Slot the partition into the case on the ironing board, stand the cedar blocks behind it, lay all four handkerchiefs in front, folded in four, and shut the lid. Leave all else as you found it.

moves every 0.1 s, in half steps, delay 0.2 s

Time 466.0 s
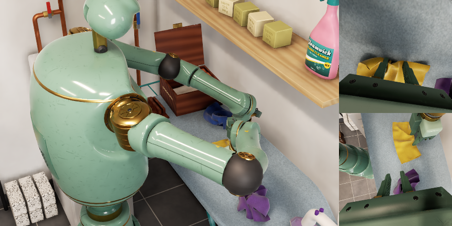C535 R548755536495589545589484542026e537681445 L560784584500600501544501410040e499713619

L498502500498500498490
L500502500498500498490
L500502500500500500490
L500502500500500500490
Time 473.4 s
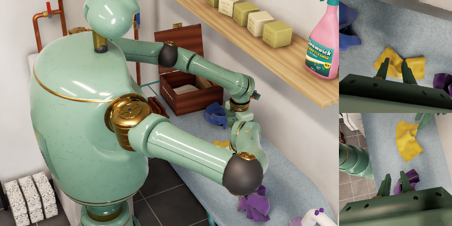C535 R548755536495589545589484542026e537681445 L559772593500600500544500410034e498708630

hold
L494498490500500500505
L487498480500500500513
L483498470
L481500466500502500509
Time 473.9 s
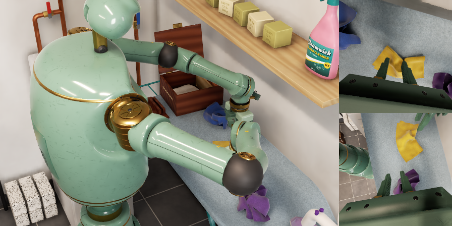C535 R548755536495589545589484542026e537681445 L559772592500600500544500410039e498707630

L479502463
L479506463
L479518467
L483530472
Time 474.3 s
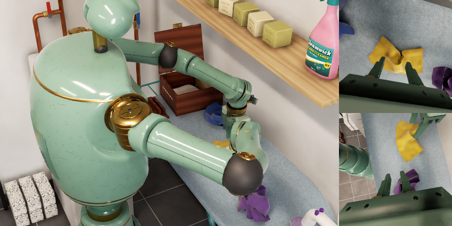C535 R548755536495589545589484542026e537681445 L555772585500600500543500410056e498708629

L490536484
L496536494500502500503
L498532500
L500526500500500500500
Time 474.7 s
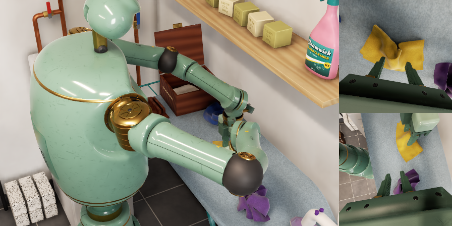C535 R548755536495589545589484542026e537681445 L552778580500600500543500410056e498711626

L500516500
L500504500
hold
L498498500500500500490
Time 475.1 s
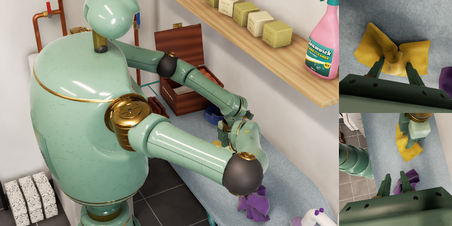C535 R548755536495589545589484542026e537681445 L552784580500600500543500409059e497714624

L498498500500500500490
L500498500500500500490
L500500500500500500490
L500500500500500500490
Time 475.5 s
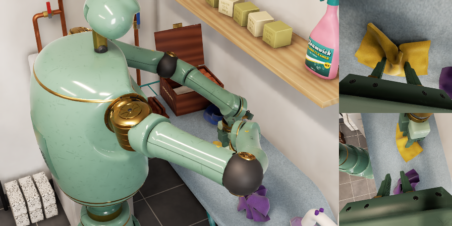C535 R548755536495589545589484542026e537681445 L552784580500600500542500409049e497714624

L498500500500500500497
hold
hold
L500498500
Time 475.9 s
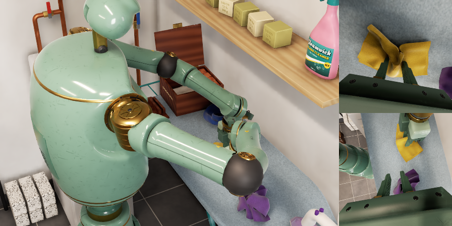C535 R548755536495589545589484542026e537681445 L552784580500600500543500410035e497714624

hold
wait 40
L498500500500500500490
L498500500500500500490
L500500500500500500490
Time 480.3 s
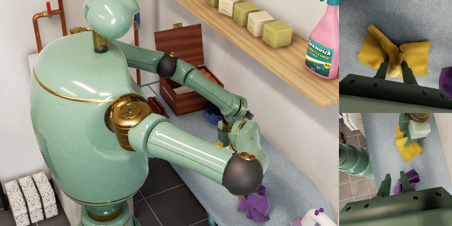C535 R548755536495589545589484542026e537681445 L552784580500600500543500410035e497714624

L500498500500500500490
hold
L498498500500500500497
L500500500
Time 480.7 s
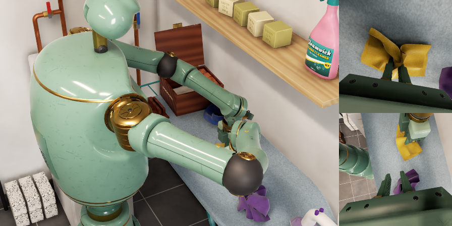C535 R548755536495589545589484542026e537681445 L552784580499600500543500410015e497714624

L500500500
hold
L498500500500500498494
L498500500500500498494
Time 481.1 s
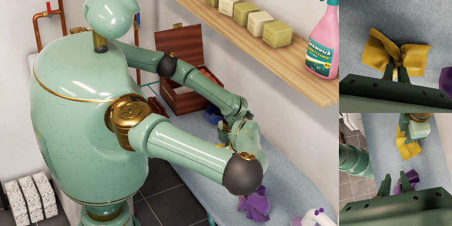C535 R548755536495589545589484542026e537681445 L552784580499600500543500410012e497714624

L498500500500500500500
L500498500
L500498500500500500495
hold
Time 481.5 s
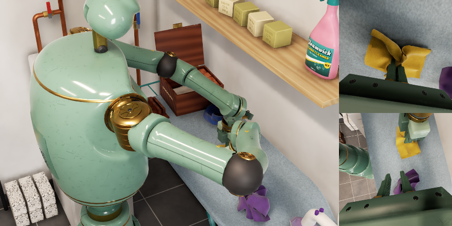C535 R548755536495589545589484542026e537681445 L552784580500600500543500410004e497714625

hold
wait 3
L500490500
L500480500
L500472500
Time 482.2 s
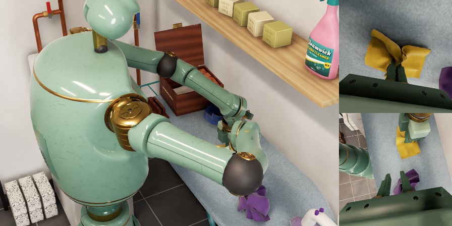C535 R548755536495589545589484542026e537681445 L552784580500600500543500409003e497714625

L498470500
L498466500
L498460500
L498456500
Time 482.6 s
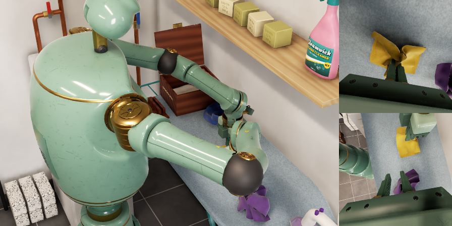C535 R548755536495589545589484542026e537681445 L552778580500600500543500409003e498712626

L498454500
L498454500
L498454498502500498500
L498458498502502496500
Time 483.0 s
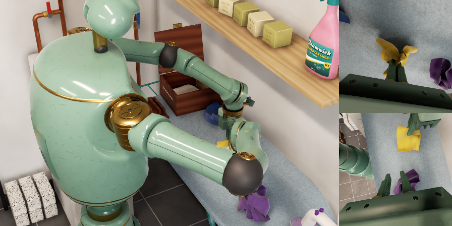C535 R548755536495589545589484542026e537681445 L552768580500600500543500410003e499707628

L496460500502502494500
L496464500502502496500
L496468500502502496500
L498472498
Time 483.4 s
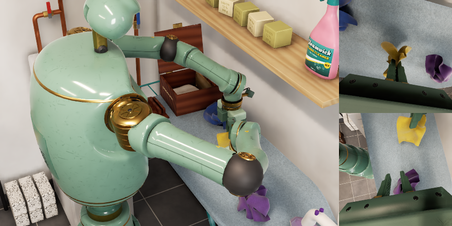C535 R548755536495589545589484542026e537681445 L552760579504600501542500409003e499701631

L498476498502500498500
L498486500
hold
hold
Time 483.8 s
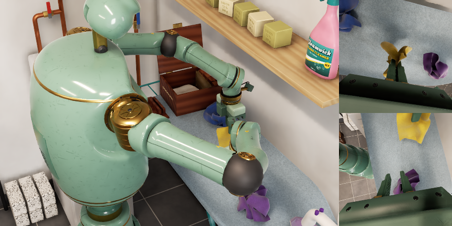C535 R548755536495589545589484542026e537681445 L551754579506600503541500409003e500697632

hold
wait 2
L494494510500500498500
L489490522
L487490528502500496500
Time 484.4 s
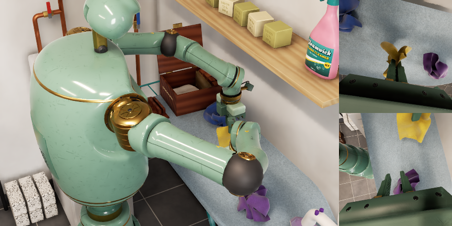C535 R548755536495589545589484542026e537681445 L551754579506600503541500409003e500697632

L487490528
L487490526502502498500
L485488528502502498500
L485488530
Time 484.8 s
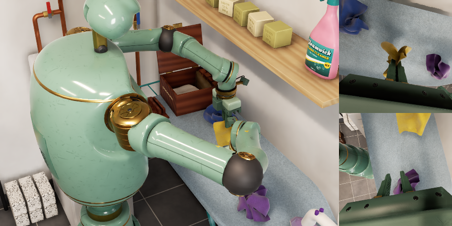C535 R548755536495589545589484542026e537681445 L549752585508600504541500409003e497696638

L485488532502500498500
L485488534502500496500
L483488536502502496500
L481488537502502496500
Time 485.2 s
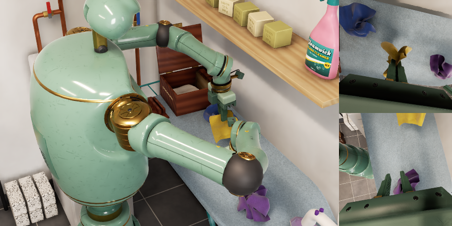C535 R548755536495589545589484542026e537681445 L546750592511599505540500408003e494694644

L481488539
L481490543502500498500
L481494547502500498500
L481498549502500498500
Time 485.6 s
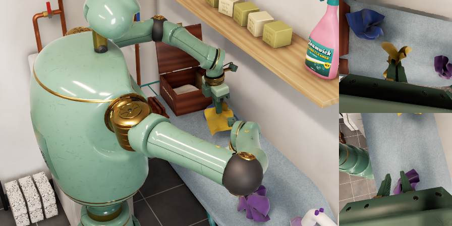C535 R548755536495589545589484542026e537681445 L542747600513599506539500408003e489692652

L481498551502502498500
L479496551502502498500
L477496553502500498500
L477496555502500498500
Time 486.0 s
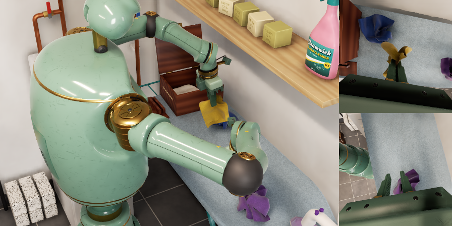C535 R548755536495589545589484542026e537681445 L538747610515599507538500408003e482692660

L478496557502502498500
L478496557502502498500
L478496557502500496500
L478496557
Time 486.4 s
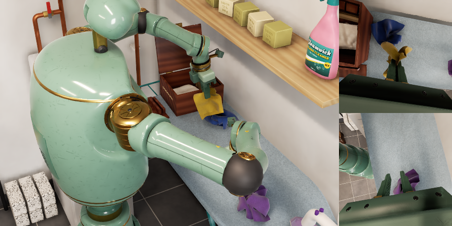C535 R548755536495589545589484542026e537681445 L533746622517598507538500407003e473692668

L478498559502502498500
L478502559
L478504559500500498500
L478504557
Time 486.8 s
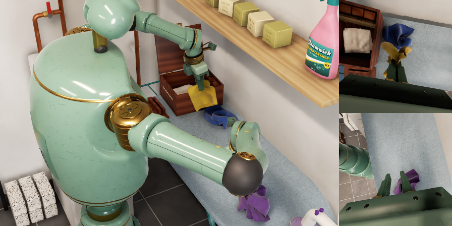C535 R548755536495589545589484542026e537681445 L528745634519598508537500407003e462692674

L477506555
L479506555500500500500
L481510553498500500500
L485518548498500502500
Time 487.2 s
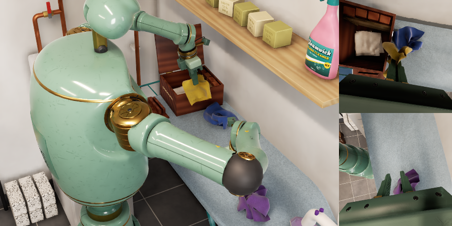C535 R548755536495589545589484542026e537681445 L523747646520598508537500407003e451693679

L489524544498500506500
L493532538498500508500
L497536532498500510500
L497538526498500512500
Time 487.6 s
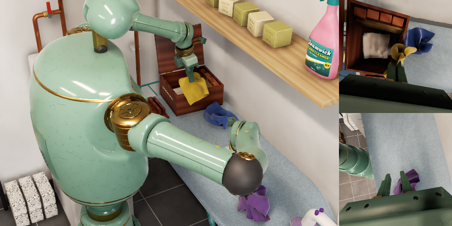C535 R548755536495589545589484542026e537681445 L521751657517598506537499407003e444694680

L497538522498500512500
L497536522498500512500
L497532524498498512500
L495528526500498510500
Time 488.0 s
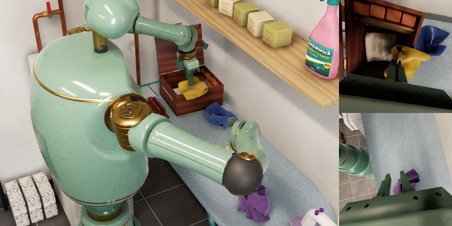C535 R548755536495589545589484542026e537681445 L520759662509600504537500407003e445696680

L493524526502500508500
L491520528502500508500
L489520528502500506500
L489520526502500504500
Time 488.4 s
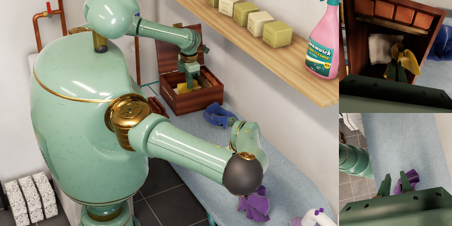C535 R548755536495589545589484542026e537681445 L519765668501600504537503407003e447699679

L489518524504500502500
L491516522
L491516520
L494510512502500500500
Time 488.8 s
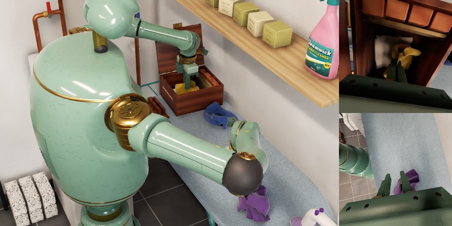C535 R548755536495589545589484542026e537681445 L516770673498600506537506407003e447700678

hold
L500498500
hold
hold
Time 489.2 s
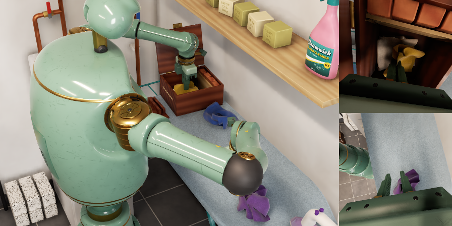C535 R548755536495589545589484542026e537681445 L515771676498600507537507407003e446701679

hold
L498502502
L496506502500500502500
L496508504
L496508504502500502514
L496504504
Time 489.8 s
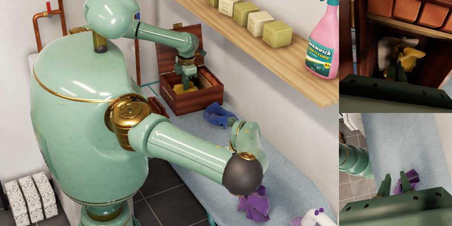C535 R548755536495589545589484542026e537681445 L515772676497600507537507407003e446701678

L496500504500500500522
hold
L498496504
L496490506
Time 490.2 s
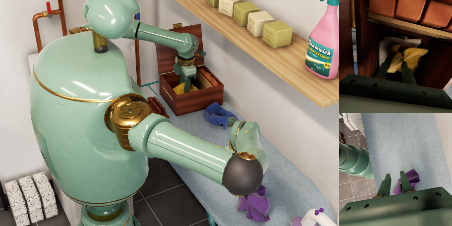C535 R548755536495589545589484542026e537681445 L514773677497600507537508407033e446701678

L496482506502500500500
L496472508
L494466508
L494464508502500498500
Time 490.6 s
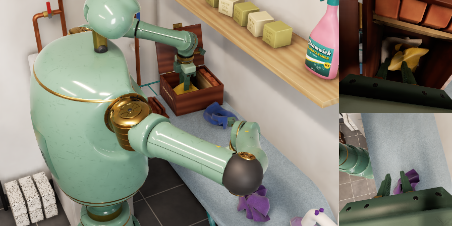C535 R548755536495589545589484542026e537681445 L514770678497600508537508407033e445700679

L496466508502500496500
L498470506502500496500
L496476504
hold
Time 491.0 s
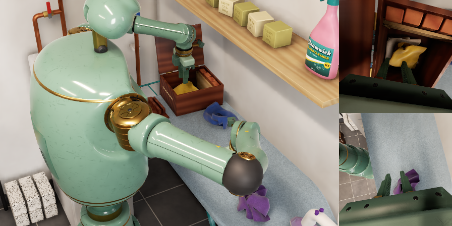C535 R548755536495589545589484542026e537681445 L513763680499600509537509408033e443697680

L500496500
hold
hold
R498498504504500504503 L504488488500500494500
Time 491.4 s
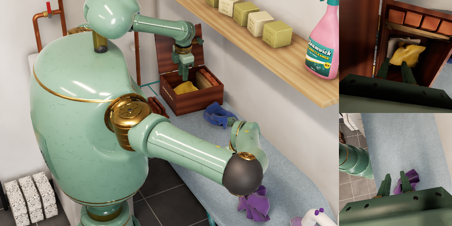C535 R548755536495589545589484542026e537681445 L513761680499600509537509408033e442696680

R496498508508500506500 L509476478500500488500
R496498508510500506500 L513470474500500486500
R496498508510500508500 L515470470500502486500
R496498510512500508500 L521478465500502488500
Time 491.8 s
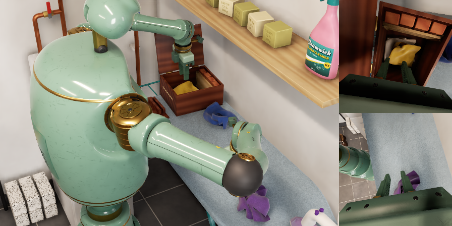C535 R548754537492587548590485542029e537681444 L514758678505599509538507408033e440695681

R494498512512500510500 L525486461500500492500
R494498514514500510500 L531492453498500494500
R494496514514500510500 L535496447
R494496516516500512500 L537496445498500496500
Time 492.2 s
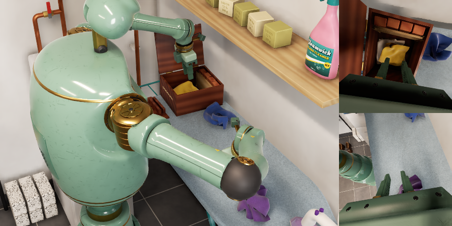C535 R547754539487582555591487540029e537683444 L519754670512599509537504407033e441695681

R494496516518500514500 L538496443498500496500
R494496516518500514500 L542500441
R494494516518500512503 L546502441498500498500
R494494518518500512500 L550506443496498500500
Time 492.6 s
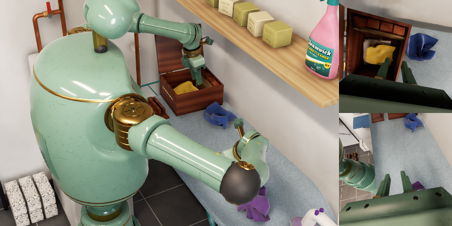C535 R546753543480573565592490539029e536686443 L528753658515599508537502407033e450696678

R494496518520500513500 L553508449496496504500
R494496518520500513500 L553510451496496506500
R494496516518500512500 L551510453498498504500
R492494514516500512500 L549510455498498504500
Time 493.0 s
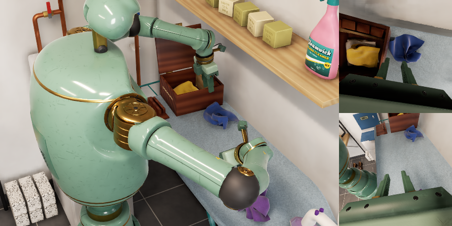C535 R545753547474562574592494538032e536690443 L539755647513599506539501408033e463697673

R494494514516500512500 L545510459498498504500
R494494512514500510500 L537514461496498504500
R496496510512500510500 L531518463496500504500
R496496510512500508500 L527520467498500504500
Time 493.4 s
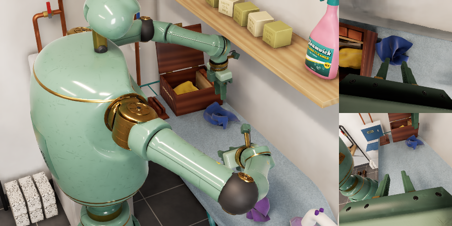C535 R544752550469550581593497538032e536695444 L549757637509600505541500409033e476698664

R496496510512500508500 L525518469498500504500
R496496510510500508500 L523518471498500504500
R498496508510500506500 L519514475498500504500
R498498504506500504500 L512508486
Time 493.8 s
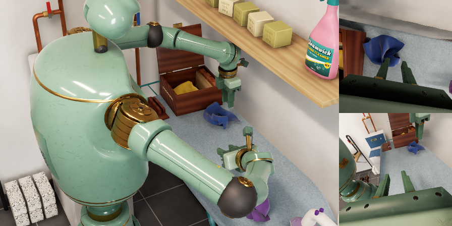C535 R543751552466541584593499538032e536699445 L555762630505600502541500409033e484701656

hold
R498498500
hold
hold
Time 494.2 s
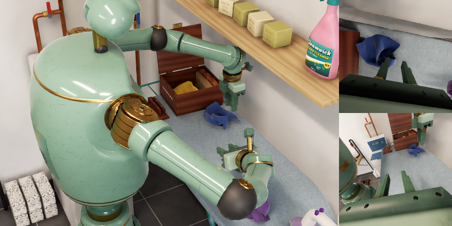C535 R543751553465537586593500538032e536700445 L557763628503600502541500409033e488702652

L494502494502498494500
L486502488506498488496
L480502483508498484500
L480504483508498482497
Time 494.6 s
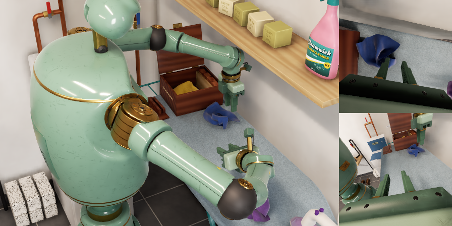C535 R543751553465537586593500538032e536700445 L557764627506600503542500409031e487702652

L477506481507498480500
L475506479509496480500
L477508481511496476500
L480512483511498474497
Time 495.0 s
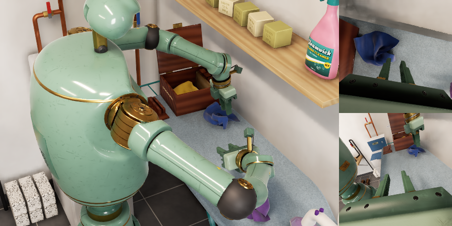C535 R543751553465537586593500538032e536700445 L552765623520597510543500410026e482703657

L482516486513498474500
L486518490513498472500
L488520490513498472500
L488520490513498474500
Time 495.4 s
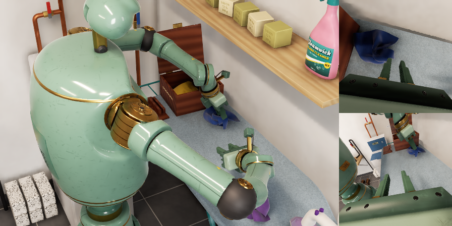C535 R543751553465537586593500538032e536700445 L548768620538590519545500411023e477707660

L492518494513498474500
L496518496511500476500
L500518500509500480500
L504520502510500482500
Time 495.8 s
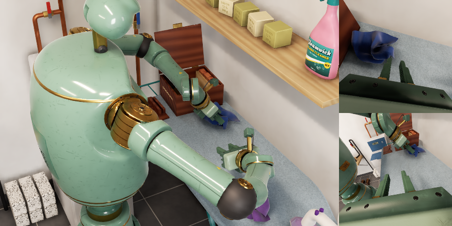C535 R543751553465537586593500538032e536700445 L547772618555579528546500411023e474713660

L506518504510500484500
L504516502508500486500
L502508502504500490500
hold
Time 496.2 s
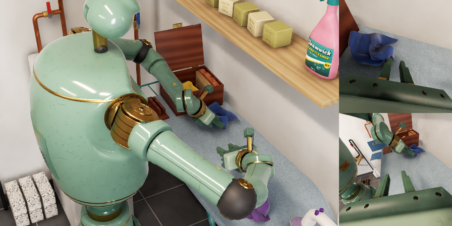C535 R543751553465537586593500538032e536700445 L547776619564569533546500411023e472719658

hold
hold
L500500502
L502502506
L502504508
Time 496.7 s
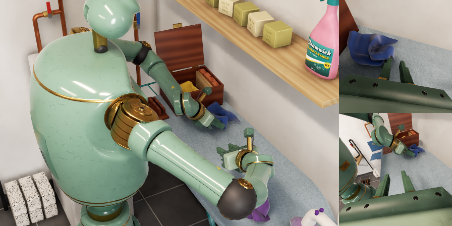C535 R543751553465537586593500538032e536700445 L548777619566567534546500411023e472720658

L504506508e504494500
L506508506
L506508504
L506506504
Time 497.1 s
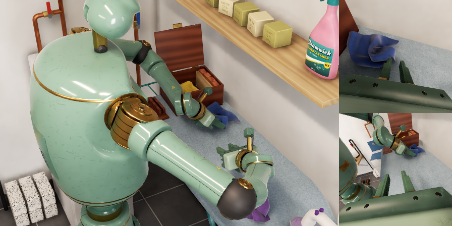C535 R543751553465537586593500538032e536700445 L549778621566567534546500411023e472720658

L506506504
L508506504
L506508504
L506508504
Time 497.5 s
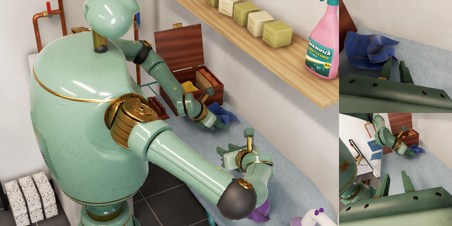C535 R543751553465537586593500538032e536700445 L550780621566567534546500411023e472720658

L506508504
L506506504
L506506504
hold
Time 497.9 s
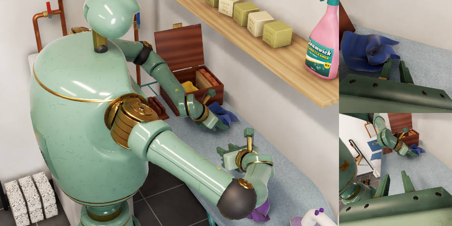C535 R543751553465537586593500538032e536700445 L552781622566567534546500411023e473720657

hold
hold
L492488494500500502500
L488478488
L486472486498498504500
